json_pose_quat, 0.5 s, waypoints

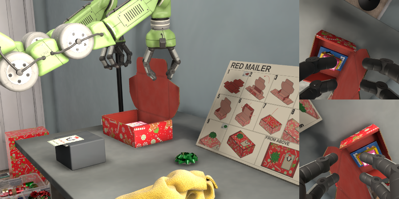R 635 -154 996, 8 17 -98, -90 43 0, 33, tips 18 -24 146, 18 24 146, -18 24 147, -18 -25 147. L 627 148 991, 8 -16 -98, 90 44 0, 33, tips 18 25 130, 18 -25 130, -18 -25 131, -18 24 131. Base. Camera -38 -1281 1169, 48 86 -19, 87 -49 -5
{"right": {"position": [0.635, -0.154, 0.996], "rotation": [0.080, -0.532, 0.841, 0.052], "gripper": 0.033, "thumb": [0.018, -0.024, 0.146], "index": [0.018, 0.024, 0.146], "middle": [-0.018, 0.024, 0.147], "ring": [-0.018, -0.025, 0.147]}, "left": {"position": [0.627, 0.148, 0.991], "rotation": [0.074, 0.527, 0.846, -0.046], "gripper": 0.033, "thumb": [0.018, 0.025, 0.130], "index": [0.018, -0.025, 0.130], "middle": [-0.018, -0.025, 0.131], "ring": [-0.018, 0.024, 0.131]}, "base": [0.000, 0.000, 0.000]}

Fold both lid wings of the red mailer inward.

{"right": {"position": [0.684, -0.134, 0.999], "rotation": [0.063, -0.729, 0.680, 0.038], "thumb": [0.018, -0.024, 0.147], "index": [0.018, 0.025, 0.147], "middle": [-0.018, 0.025, 0.147]}, "left": {"position": [0.667, 0.134, 0.986], "rotation": [0.062, 0.684, 0.727, -0.033], "thumb": [0.018, 0.024, 0.130]}}
